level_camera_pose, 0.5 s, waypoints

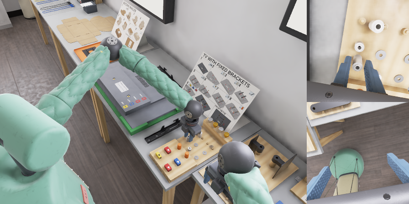R 211 730 333, 0 100 0, 54 0 -84, 110. L 184 988 759, 0 100 0, 54 0 -84, 27. Camera 1019, 0 69 72, 100 0 0
R553682333500600500554500416110 L546747440500600500554500416027

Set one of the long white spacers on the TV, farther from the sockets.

R553683333500600500554500416110 L546744440500600500554500416010
